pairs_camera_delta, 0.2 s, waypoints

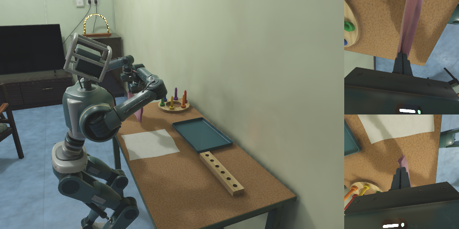R -190 -73 1643, 0 89 45, -93 17 -33, 2. L -281 -162 1833, 1 90 44, -93 18 -33, 1. Base. Camera 1613, 1 -90 -43

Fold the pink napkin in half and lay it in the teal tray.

R: position x=+47 y=-7 z=-25 rotation rx=+0.4 ry=+1.4 rz=-2.7 grip=-2 | L: position x=+45 y=-9 z=-24 rotation rx=+1.3 ry=+1.1 rz=-2.2 grip=-1 | base forward=+0 left=+0 turn_left=+0.0
